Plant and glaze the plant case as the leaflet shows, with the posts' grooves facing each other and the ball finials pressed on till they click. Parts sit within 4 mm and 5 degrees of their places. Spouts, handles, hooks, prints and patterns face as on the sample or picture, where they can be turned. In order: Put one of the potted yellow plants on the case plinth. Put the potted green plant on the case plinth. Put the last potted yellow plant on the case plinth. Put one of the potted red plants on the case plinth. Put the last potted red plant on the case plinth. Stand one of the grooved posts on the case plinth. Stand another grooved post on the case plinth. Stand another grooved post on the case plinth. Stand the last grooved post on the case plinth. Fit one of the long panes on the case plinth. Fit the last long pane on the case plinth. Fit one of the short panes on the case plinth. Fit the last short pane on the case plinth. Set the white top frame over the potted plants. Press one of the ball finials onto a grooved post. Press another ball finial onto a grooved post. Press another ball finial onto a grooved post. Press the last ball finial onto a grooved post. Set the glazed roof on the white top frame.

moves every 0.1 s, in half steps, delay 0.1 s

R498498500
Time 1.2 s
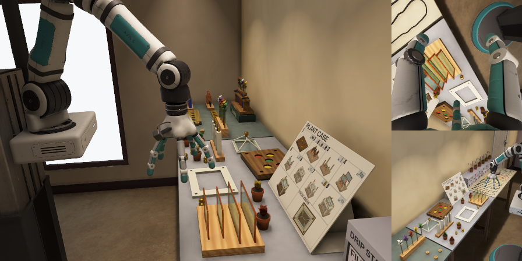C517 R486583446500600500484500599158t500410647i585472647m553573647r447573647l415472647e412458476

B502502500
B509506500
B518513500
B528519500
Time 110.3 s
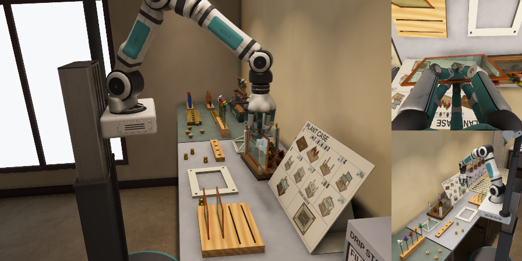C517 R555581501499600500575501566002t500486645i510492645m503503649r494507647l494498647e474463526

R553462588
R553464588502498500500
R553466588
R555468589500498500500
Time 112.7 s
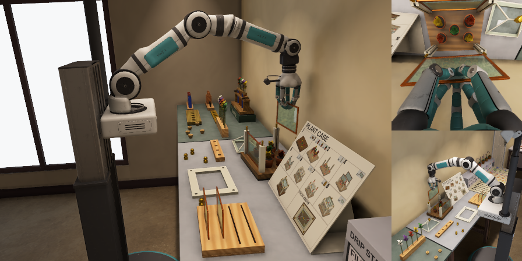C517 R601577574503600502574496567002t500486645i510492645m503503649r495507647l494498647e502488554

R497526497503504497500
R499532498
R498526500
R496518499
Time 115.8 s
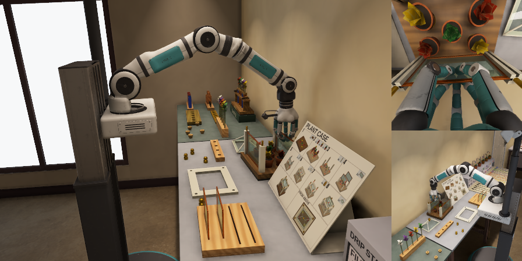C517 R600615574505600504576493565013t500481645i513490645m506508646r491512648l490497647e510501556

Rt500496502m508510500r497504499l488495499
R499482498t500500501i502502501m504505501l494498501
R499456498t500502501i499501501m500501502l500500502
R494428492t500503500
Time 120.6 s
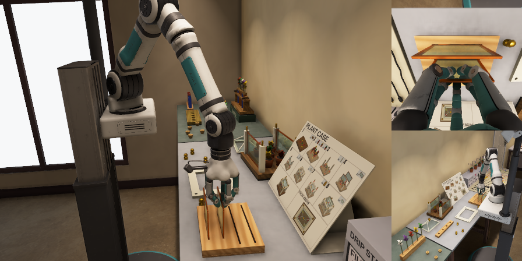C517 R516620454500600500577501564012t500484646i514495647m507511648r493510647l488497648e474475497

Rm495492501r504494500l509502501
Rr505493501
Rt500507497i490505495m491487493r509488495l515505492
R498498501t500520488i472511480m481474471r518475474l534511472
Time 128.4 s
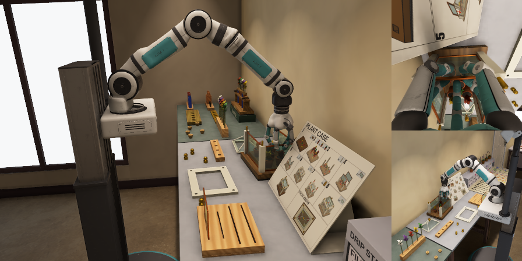C517 R585611546500600506435496576027t500477646i520493646m512517646r489516646l479493646e503487541

R474404471500512500500t500503500
R459416454500522502500t500502500
R447444438499530504500
R439472428500534502500
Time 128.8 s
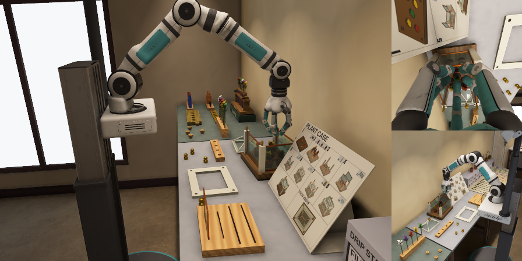C517 R580592540501600505443496582025t500480647i519494647m512517646r488516646l480494647e493475539

R435496425500536502500
R433510425499538504500
R433516427499536504500
R433518427498536501500
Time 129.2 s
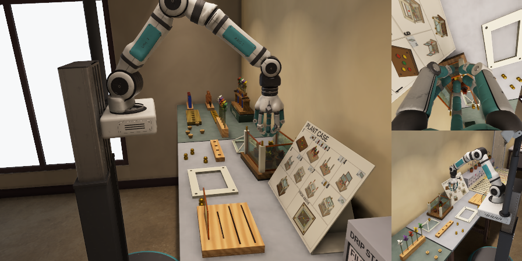C517 R568590527501600505463496593024t500480647i519494647m512517646r488516646l480494647e484468533

R433516425498536501500
R433516425500536502500
R435518425500536502500
R435518427497538503500
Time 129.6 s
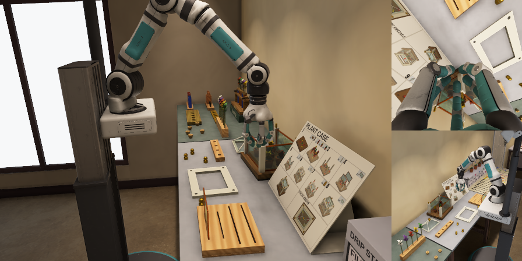C517 R552594509501600504493496600024t500480647i519494647m512517646r488516646l480494647e478465527

R433518427497538503500
R433518427498536501500
R433518425498536501500
R435516425498536501500
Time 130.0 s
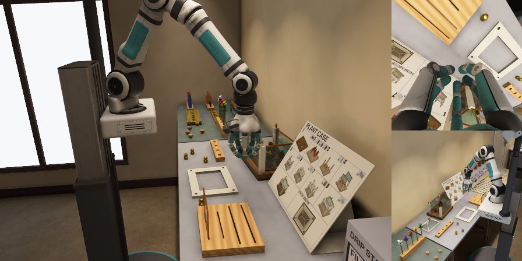C517 R538599493500600503521497598024t500480647i519494647m512517646r488516646l480494647e473463521

R435516427498536501500
R433518427498536501500
R433518427498536501500
R435518427498536501500
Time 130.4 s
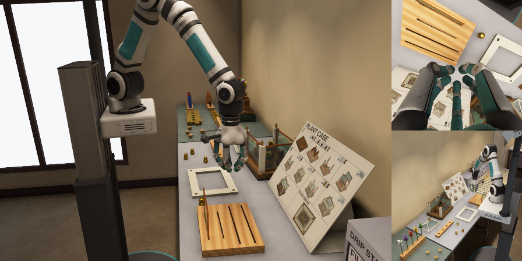C517 R525603477500600502547498588024t500480647i519494647m512517646r488516646l480494647e469463514

R435520427498538501500
R434524429498536501500
R443522437498532501500
R456518453498524501500
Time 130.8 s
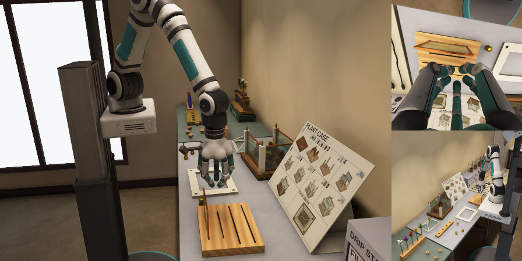C517 R511607461500600501569499572024t500480647i519494647m512517646r488516646l480494647e466465505

R472510471498514500500
R488502489498506500500
hold
hold
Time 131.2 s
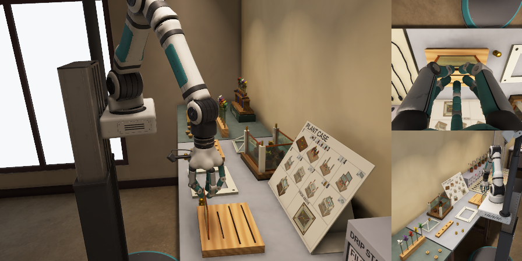C517 R504610453500600500577500563024t500480647i519494647m512517646r488516646l480494647e464467501

hold
R500512502
R501534502
R501546502
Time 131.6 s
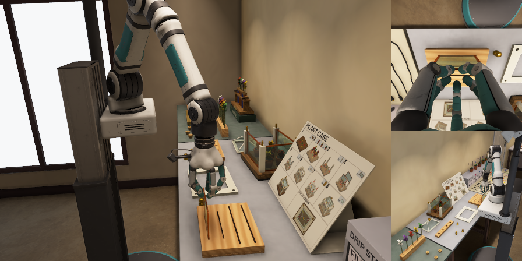C517 R504610454500600500577500563024t500480647i519494647m512517646r488516646l480494647e465467501

R501542502
R500528502t500504500i496501500m498498500r502497500l504501500
R498512501t500505500i495502500m498497500r502496500l505502500
Rt500505500i495502500m498497500r503496500l505502500
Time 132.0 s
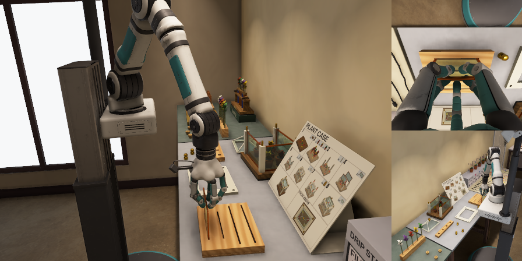C517 R505620454500600500577500563024t500481647i519494647m512516646r489516646l481494647e469472496

Rt500505500i494502500m498496500r503496500l506502500
Rt500500499i494502499m497496500r503496500l506502499
Rt500500499i499500499m497496500r503496500l507501499
Rm497495500r503496500l507501499
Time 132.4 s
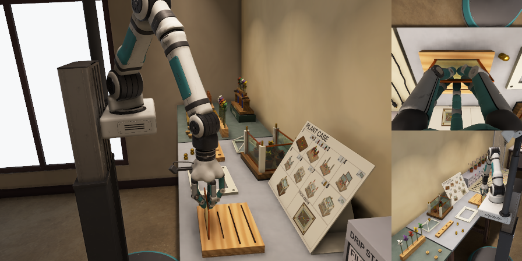C517 R505620454500600500577500563014t500485647i514495648m509514647r492511647l486497648e469472496

Rm497494500r503495500l507501499
Rm497494499r504494500l509502501
Rm495493500r505493501
Ri498502499m494492500l509502499
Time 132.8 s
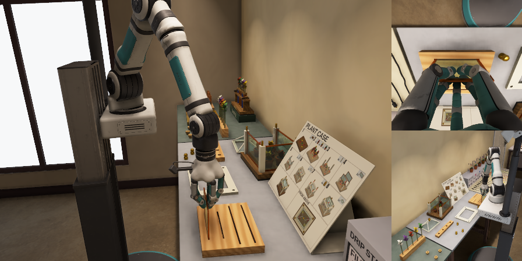C517 R505620454500600500577500563011t500484647i515494647m507510648r494509649l489497650e469472496

Rt500514492i480508487m486481484r514480482l525508480
Rt500527481i464513470m476468462r523467460l541513459
Rt500535472i457516454m472463443r527462442l547516440
R498486501t500533473i460516457m472464448r526464447l546516444
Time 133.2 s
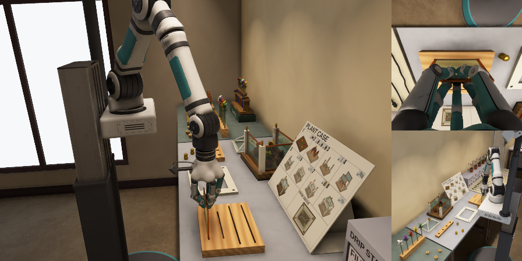C517 R505620454500600500577500563004t500485646i511493646m506507649r497505648l492497650e469472496

R498468501m473464450r525465451l547516446
R501444506r523467453
R503420513500502500500t500531475r523467454
R512410529500508500500
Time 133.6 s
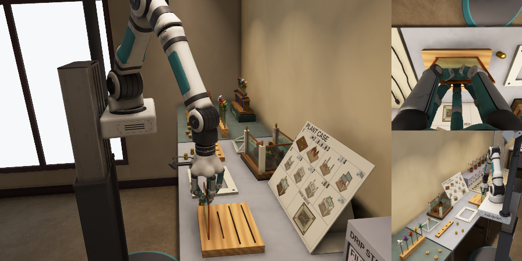C517 R505614454500600500577500563001t500488644i510494645m506507647r499503645l492498649e466469499

R525414553500514500500
R536430574500520500500
R544450586500526500500
R548466593502528500500
